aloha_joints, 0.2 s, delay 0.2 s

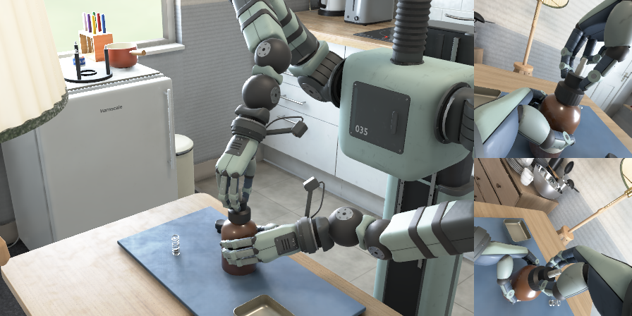R joints 140 14 53 116 43 1 -8, 478 -20 952, -1 1 -100, 95 32 -1, 20, tips 13 23 104, 20 56 105, 5 55 105, -9 34 51. L joints 87 40 53 123 -29 40 -28, 478 -20 873, 17 -92 -35, -98 -19 0, 60, tips 13 -4 105, 18 -77 105, 3 -77 105, -10 -77 102. Torso joints 646. Base. Camera 1004 659 1417, -56 -73 -40, -79 61 0
[1.525, 0.697, 0.929, 2.147, -0.513, 0.691, -0.482, 0.74, 0.013, -0.004, 0.105, 0.018, -0.077, 0.105, 0.003, -0.077, 0.105, -0.010, -0.077, 0.102, 2.447, 0.245, 0.930, 2.021, 0.745, 0.024, -0.136, 0.25, 0.013, 0.023, 0.104, 0.020, 0.056, 0.105, 0.005, 0.055, 0.105, -0.009, 0.034, 0.051, 0.646, 0.000, 0.000, 0.000]

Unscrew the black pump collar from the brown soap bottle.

[1.524, 0.697, 0.929, 2.146, -0.514, 0.689, -0.481, 0.56, 0.014, -0.036, 0.099, 0.017, -0.060, 0.105, 0.004, -0.067, 0.104, -0.009, -0.072, 0.102, 2.323, 0.445, 0.853, 1.835, 0.340, -0.417, -1.175, 0.06, 0.013, 0.037, 0.100, 0.019, 0.049, 0.103, 0.005, 0.047, 0.102, -0.009, 0.035, 0.049, 0.646, 0.000, 0.000, 0.000]
